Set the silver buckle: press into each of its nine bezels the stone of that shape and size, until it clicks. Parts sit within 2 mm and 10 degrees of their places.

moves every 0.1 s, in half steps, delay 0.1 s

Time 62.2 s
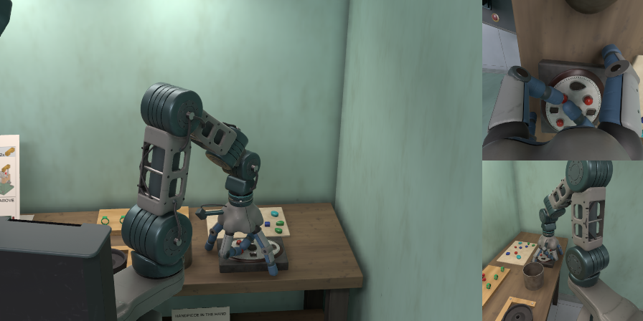C525 R501733614500600500558500581006t500488624i597500655m500514623r403500655e465619575

R501512498t500496501m500504501
R501504498
R500496500t500496503i502500499r498500499
R500492500t500496502i504500498m500502502r497500499
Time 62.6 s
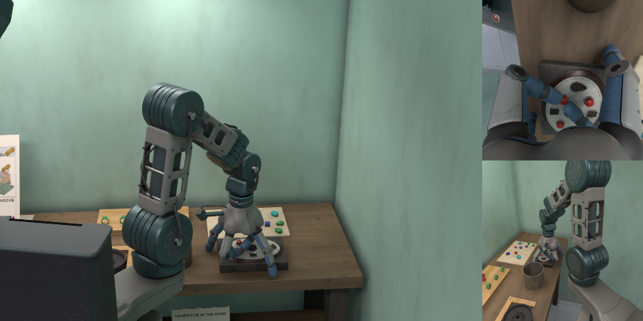C525 R501733614500600500558501581012t500485624i597500655m500517623r403500655e466619575

R502486501t500497501i511500494m500501502r490500495
R502482501t500498502i517500490m500501503r483500491
R502480501t500498502i523500484m500502503r476500484e496496483
R501480506t500500501i516500489m500500501r484500488
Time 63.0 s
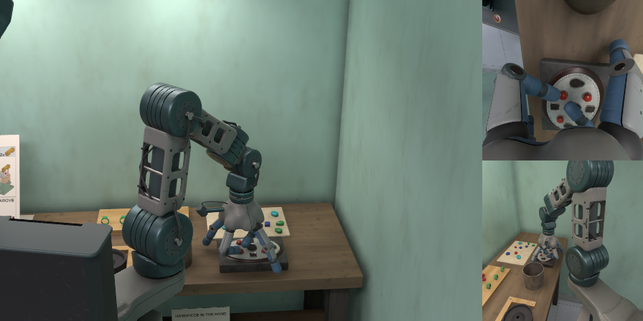C525 R501730615500600500559500581018t500482626i614500646m500518626r387500647e465619572

R503480514t500499501i510500492m500501501r489500491
R503480533t500501500i502500498m500498500r497500497
R509482550500498500500t500502499i496500503m500497498r505500504
R513484569500494500500t500500501i501500499m500500501r499500499
